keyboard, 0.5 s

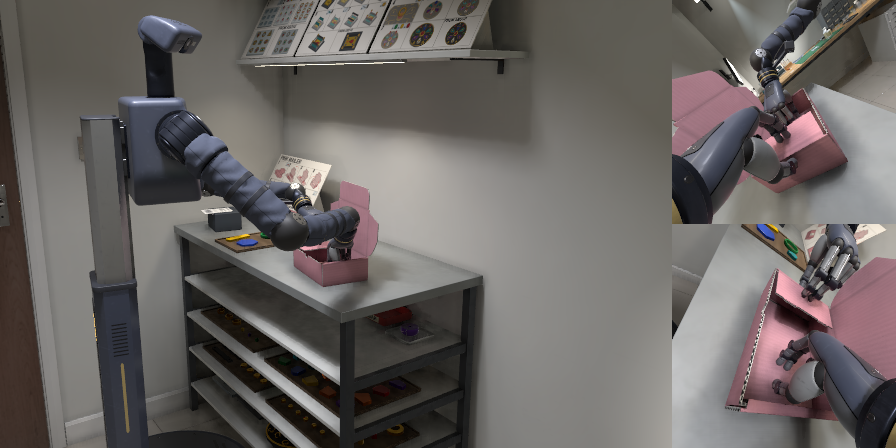R -3 589 1810, 0 100 0, -19 0 98, 21, tips 14 28 124, 23 65 126, 6 64 125, -10 40 66, -21 39 59. L -71 530 1953, 20 91 -37, -42 42 80, 33, tips 16 -23 124, 23 -70 125, 6 -71 125, -10 -41 63, -21 -40 57. Base. Camera 1457, 0 23 97, 100 0 0

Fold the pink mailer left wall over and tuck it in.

R> x17 thumb 0 1 0 index 1 0 -1 L> f14 s1 i13 j7 x21 thumb 0 -5 0 index 0 4 0 middle 0 4 -1 ring 0 0 -2 little 0 0 -1
